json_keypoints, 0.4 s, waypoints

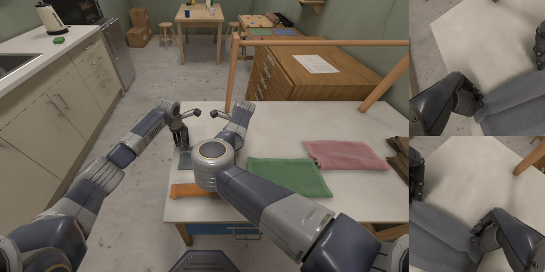R 578 -93 816, -46 16 -87, 88 1 -47, 2, tips 15 33 124, 22 49 125, 7 50 125, -12 47 121, -28 49 109. L 585 85 816, -46 -16 -87, -88 -1 47, 1, tips 14 -33 125, 21 -49 125, 4 -50 125, -13 -47 122, -28 -49 109. Base. Head 0 48. Camera 112 1 1417, 67 0 -74, 0 -100 0
{"right": {"points": [633.8, -112.1, 920.5, 568.8, -93.5, 820.8, 587.8, -93.3, 810.7], "thumb": [15.1, 32.9, 124.5], "index": [21.5, 48.7, 125.2], "middle": [6.6, 50.1, 125.1], "ring": [-12.4, 46.9, 121.4], "little": [-27.8, 49.2, 109.2]}, "left": {"points": [641.0, 104.2, 920.2, 576.1, 84.8, 820.6, 594.8, 84.9, 810.6], "thumb": [14.2, -33.0, 124.6], "index": [21.4, -48.5, 125.1], "middle": [3.6, -50.0, 125.2], "ring": [-12.8, -47.1, 121.5], "little": [-27.7, -49.0, 109.2]}, "base": [0.0, 0.0, 0.000], "head": [0.000, 0.838]}

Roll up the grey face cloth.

{"right": {"points": [628.3, -113.8, 932.8, 571.9, -95.2, 828.1, 590.2, -95.0, 820.2], "thumb": [21.2, 77.9, 99.4], "index": [17.7, 24.3, 111.9], "middle": [4.8, 36.3, 118.2], "ring": [-12.3, 46.8, 121.3], "little": [-27.8, 49.6, 109.1]}, "left": {"points": [635.1, 106.7, 933.4, 579.5, 87.2, 828.3, 597.9, 87.3, 820.5], "thumb": [21.2, -79.5, 99.0], "index": [17.2, -23.6, 111.1], "middle": [5.4, -35.8, 117.9], "ring": [-12.8, -46.8, 121.5], "little": [-27.6, -48.4, 109.2]}, "head": [0.001, 0.838]}
